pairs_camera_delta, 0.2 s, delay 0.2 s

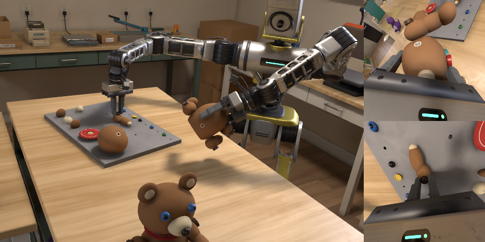R -251 -38 1451, -8 91 40, -74 21 -64, 19. L 85 0 1187, -88 46 14, 32 34 88, 98. Base. Camera 625, 8 -91 -40

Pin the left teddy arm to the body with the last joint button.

R: position x=+1 y=-7 z=-2 rotation rx=+0.2 ry=+0.1 rz=-0.2 grip=-19 | L: position x=+0 y=-1 z=-1 rotation rx=+0.0 ry=+0.0 rz=+0.1 grip=-10 | base forward=+0 left=+0 turn_left=+0.0
